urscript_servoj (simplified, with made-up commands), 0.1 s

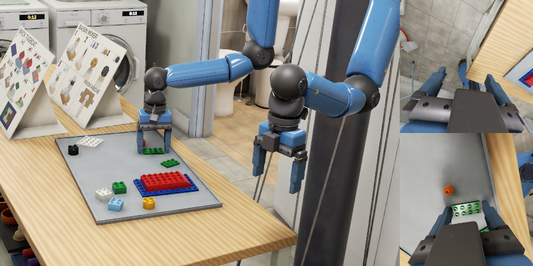R joints 30 -8 91 0 -82 92, 336 -364 23, 0 0 -100, -85 53 0, 73. L joints 2 11 101 0 -113 -2, 495 229 207, 0 0 -100, 0 -100 0, 94. Torso joints 845. Base. Camera 1514 974 808, -67 -65 -38, -71 70 7
right: servoj([0.5263, -0.1430, 1.5820, -0.0005, -1.4361, 1.6000])
right: rq_move(58)
left: servoj([0.0330, 0.2007, 1.7687, -0.0002, -1.9697, -0.0331])
left: rq_move(0)
set_torso([0.845])
set_base([0.000, 0.000, 0.0000])

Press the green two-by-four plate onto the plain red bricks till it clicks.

right: servoj([0.5264, -0.1419, 1.5818, -0.0005, -1.4378, 1.5999])
right: rq_move(115)
set_base([0.000, 0.000, 0.0002])
